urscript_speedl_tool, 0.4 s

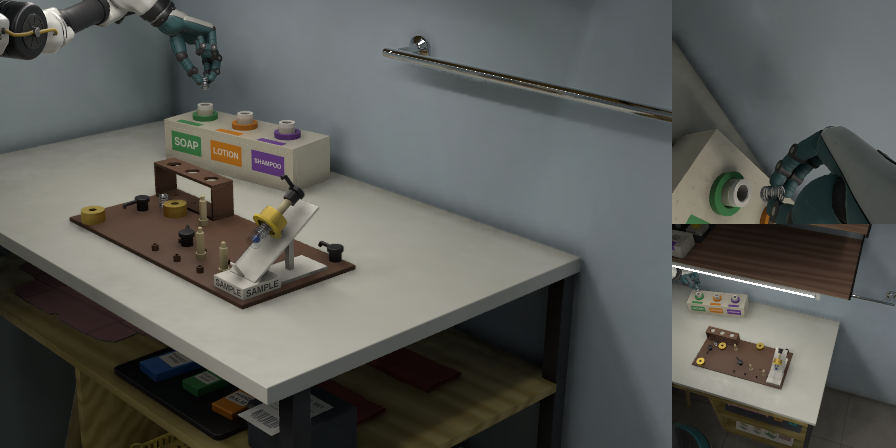R -257 502 2146, 32 89 -32, 70 0 72, 8, tips 15 35 124, 24 60 125, 6 57 125, -10 42 56, -22 42 51. Base. Camera 1469, 0 35 94, 100 0 0

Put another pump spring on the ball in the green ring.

speedl(in_tool([0.003, -0.001, 0.008, 0.01, 0.04, -0.01]), a=5)
rq_move(255)
set_thumb([0.000, 0.000, 0.000])
set_index([0.000, 0.000, 0.000])
set_middle([0.000, 0.000, 0.000])
set_ring([0.000, 0.000, 0.000])
set_little([0.000, 0.000, 0.000])
set_base([0.000, 0.000, 0.000])
